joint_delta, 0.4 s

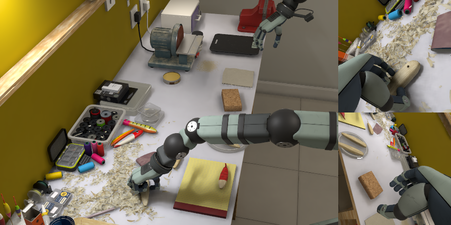R joints 160 71 44 118 63 -18 -70, 442 -302 225, 1 0 -100, 87 50 0, 40, tips 13 13 105, 17 65 106, 3 65 105, -10 65 102. L joints 94 7 31 31 33 -17 -22, 730 252 7, 0 0 -100, -96 -29 0, 16, tips 14 -19 91, 14 -59 92, 5 -37 62, -8 -34 56. Torso joints 622. Camera 416 1049 920, 22 -77 -60, -97 -26 -3

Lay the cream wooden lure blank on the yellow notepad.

R499499500500500500500501t500500500i500501500m500500500r500500500 L489495495482496493501497t501498499i501505499m500500500r500500500
